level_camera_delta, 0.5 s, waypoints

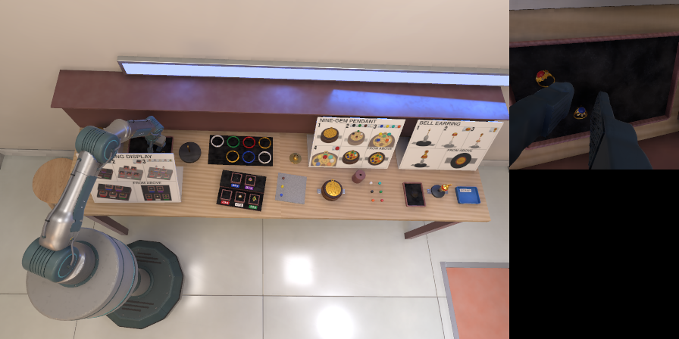R -456 1578 726, -23 97 9, -91 -25 33, 24. Base. Camera 1630, 4 93 36, 100 -4 0

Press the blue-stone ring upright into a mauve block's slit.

R499504509500499500500 B500500500
